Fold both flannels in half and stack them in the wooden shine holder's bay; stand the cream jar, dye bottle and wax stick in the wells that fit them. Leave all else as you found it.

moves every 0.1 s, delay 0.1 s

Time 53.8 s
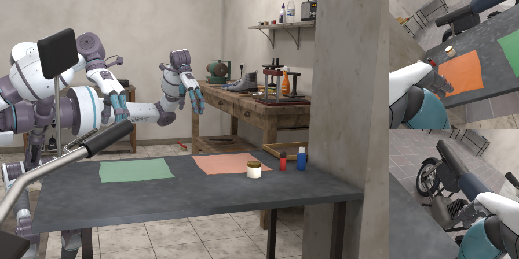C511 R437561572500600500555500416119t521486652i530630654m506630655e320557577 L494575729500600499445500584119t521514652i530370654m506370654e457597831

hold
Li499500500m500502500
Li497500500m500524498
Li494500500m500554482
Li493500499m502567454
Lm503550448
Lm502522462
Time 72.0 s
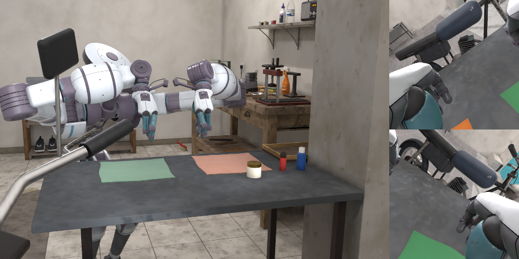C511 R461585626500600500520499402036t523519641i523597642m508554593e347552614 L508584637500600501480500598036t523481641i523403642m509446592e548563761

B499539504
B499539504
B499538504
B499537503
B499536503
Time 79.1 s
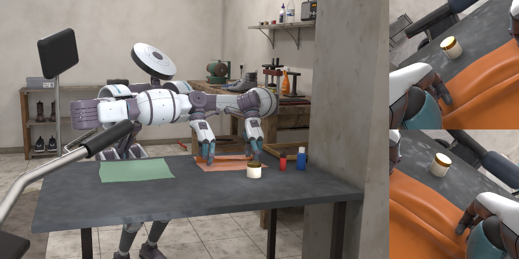C511 R512617659499600500523500403034t523519641i524591642m508554593e397568647 L559617669500600501477499597034t522481641i523407642m509446593e596579801

Ri499504500 Li500498500
Rt500502500
Ri500503500
Rt500502499i500502500 L500501499
Ri500502500 Le500497500
Ri500501500 L500501499
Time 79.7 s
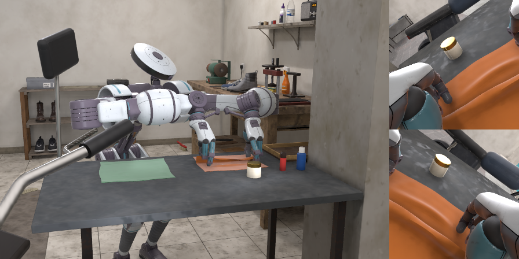C511 R512617659500600500523500403036t523519641i523597642m508554593e397568647 L559617669500600500477500597036t523481641i523403643m509446593e596579801

hold
Rt500499500
hold
Rt501503494i501497494 Lt501496494i501503494
Rt501505493i501495493 L500501500t502495492i502504492
Rt501505494i501495494 Lt501495494i501504494
Rt500504498i501495498 L500501500t501496497i501504498
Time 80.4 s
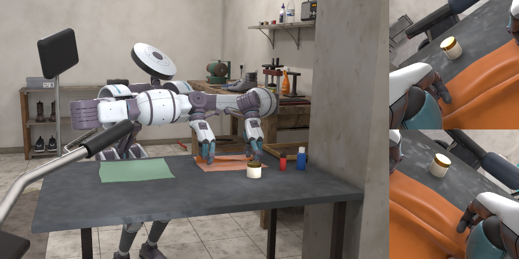C511 R512618659500600500523500403030t524523635i524593636m508554593e397568647 L559618669500600500477500597030t524477635i524407636m509446593e596579801

Ri500496499 Lt500497499i500505500
Rt500502500i501495500 Li500505500
Ri500495500 Lt500498500i500505500
Rt500503499i500495500 Lt500497500i501505500
Rt500505500i500495500 Lt500495500i500505500
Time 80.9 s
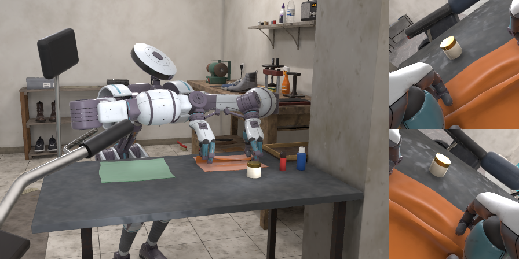C511 R512618659500600500523500403023t524527634i525586635m508554593e397568647 L559618669500600500477500597023t524473633i525414635m509446593e596579801

Ri500495500 Li500505500
Rt500504500i500495500 Lt500496500i500505500
Rt500503500i500495500 Lt500497500i501505500
Rt500503500i501495500 Lt500497500i501505500
Rt500503500i501495500 Lt500497500i501505500
